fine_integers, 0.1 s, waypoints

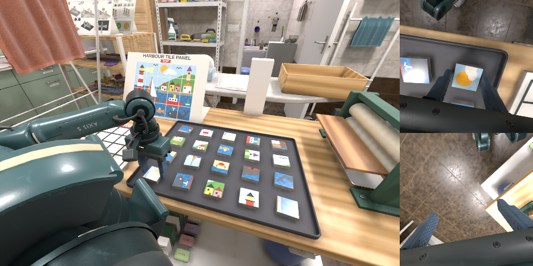R 380 -338 1098, 0 0 -100, 0 100 0, 110. L 218 418 827, -1 0 -100, -46 89 0, 54. Base. Head 49 34. Camera 88 66 1196, 55 62 -56, 75 -66 0
37980,-33763,109779,23,31408,-5,11000,21781,41846,82659,7344,-30477,11,5395,0,0,0,8475,5919

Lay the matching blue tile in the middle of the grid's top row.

37967,-33766,109775,21,31411,-3,11000,21772,41883,82250,7263,-30562,42,5402,4,-20,-3,8363,5922
